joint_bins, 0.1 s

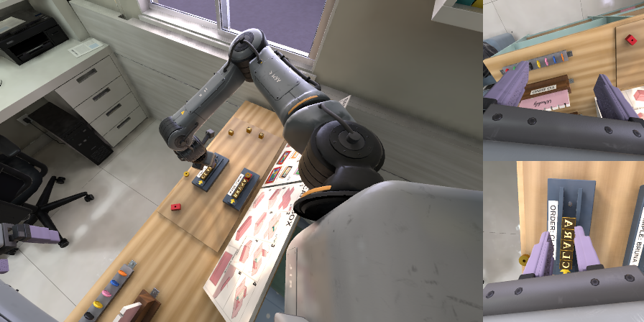R joints 88 64 -118 110 -77 -20 56, 366 -434 93, -5 -29 -96, -99 15 0, 32. L joints 63 -23 -9 51 3 -115 154, 640 -34 330, 0 -6 -100, -74 -67 4, 94. Torso joints 659. Base. Head -81 60. Camera 170 -66 796, 7 -49 -87, -99 -15 0

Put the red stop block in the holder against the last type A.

128 126 130 130 136 127 97 115 128 128 128 128 128 128 128 255 128 128 128 128 128 128
